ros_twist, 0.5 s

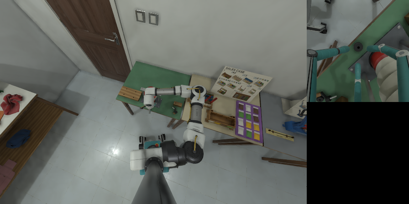R 459 -11 74, 17 -3 -99, 97 -16 17, 46, tips 0 -29 200, 26 15 200, -25 15 200. Base. Camera 91 -11 1077, 39 -3 -92, -9 -100 0

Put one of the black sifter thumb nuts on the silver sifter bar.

twist: {linear: {x: 0.004, y: 0.000, z: -0.018}, angular: {x: 0.00, y: 0.00, z: 0.00}}
gripper: {position: 0.040}
thumb: {thumb_x: 0.000, thumb_y: 0.000, thumb_z: 0.001}
index: {index_x: 0.001, index_y: -0.001, index_z: 0.000}
middle: {middle_x: 0.007, middle_y: -0.003, middle_z: 0.000}
cmd_vel: {linear: {x: 0.000, y: 0.000}, angular: {z: 0.000}}
